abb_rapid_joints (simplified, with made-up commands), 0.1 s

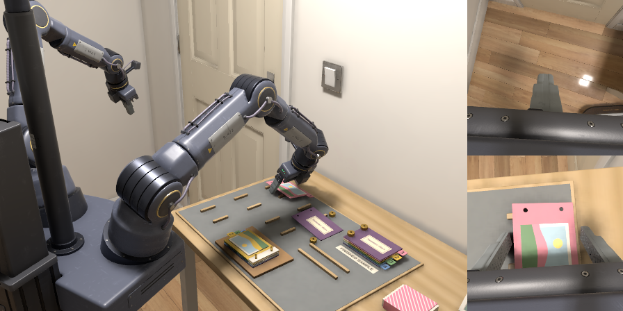R joints 5 64 -24 63 44 54 70, 640 -239 23, 21 49 -85, 92 -40 0, 95. L joints 5 27 -5 94 146 -34 -4, 569 338 193, 41 12 -90, -20 -96 -21, 0. Torso joints 533. Base. Camera -619 -853 805, 76 49 -44, 53 -85 -2
T_ROB_R: MoveAbsJ [5.3,63.8,-23.8,62.9,43.8,53.7,70.2], v10, fine, tool0;
T_ROB_R: g_MoveTo 95.2;
T_ROB_L: MoveAbsJ [5.4,26.6,-4.9,94.3,146.0,-33.6,-3.6], v10, fine, tool0;
T_ROB_L: g_MoveTo 0.0;
Set_torso [533.0];
Set_base [0.0,0.0,0.0];

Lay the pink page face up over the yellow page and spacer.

T_ROB_R: MoveAbsJ [5.5,64.0,-23.8,62.7,43.8,53.7,70.2], v10, fine, tool0;
T_ROB_R: g_MoveTo 79.2;
T_ROB_L: g_MoveTo 0.2;
